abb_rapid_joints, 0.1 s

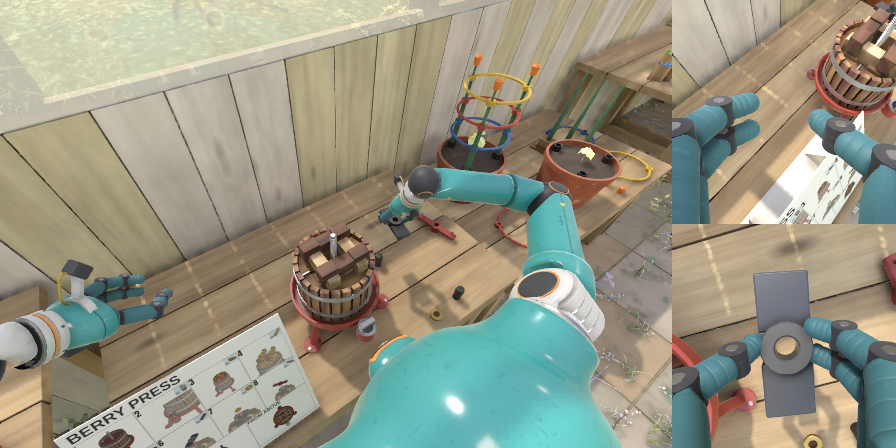R joints 61 75 -32 124 -115 93 -21, 492 -296 205, 36 -9 -93, -22 -98 1, 30, tips 0 -23 144, 12 23 146, -12 25 146. L joints 84 124 -50 118 -34 50 -127, 447 303 442, 49 -59 -64, -77 -64 -1, 37, tips 0 28 145, 12 -26 146, -12 -26 146. Torso joints 426. Base. Camera 58 182 905, 55 -35 -75, -55 -84 -1
T_ROB_R: MoveAbsJ [61.4,75.2,-32.2,123.9,-115.0,93.2,-20.5], vmax, fine, tool0;
T_ROB_R: g_MoveTo 29.9;
T_ROB_R: Set_thumb [0.0,-23.0,144.0];
T_ROB_R: Set_index [11.5,22.9,146.2];
T_ROB_R: Set_middle [-11.5,25.0,146.4];
T_ROB_L: MoveAbsJ [84.4,123.8,-50.4,118.0,-34.5,50.1,-126.6], vmax, fine, tool0;
T_ROB_L: g_MoveTo 37.0;
T_ROB_L: Set_thumb [0.0,27.6,145.1];
T_ROB_L: Set_index [11.5,-26.5,146.4];
T_ROB_L: Set_middle [-11.5,-26.5,146.4];
Set_torso [425.5];
Set_base [0.0,0.0,0.0];

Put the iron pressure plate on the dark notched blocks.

T_ROB_R: MoveAbsJ [67.9,73.9,-31.5,128.7,-109.3,100.2,-16.2], vmax, fine, tool0;
T_ROB_R: g_MoveTo 14.9;
T_ROB_R: Set_thumb [0.0,5.5,131.0];
T_ROB_R: Set_index [11.5,-1.1,136.3];
T_ROB_R: Set_middle [-11.5,-3.1,135.4];
T_ROB_L: MoveAbsJ [84.4,123.9,-50.5,118.0,-34.4,50.1,-126.7], vmax, fine, tool0;
T_ROB_L: Set_thumb [0.0,27.7,145.1];
T_ROB_L: Set_index [11.5,-26.6,146.3];
T_ROB_L: Set_middle [-11.5,-26.6,146.3];
Set_base [-0.1,0.0,0.0];
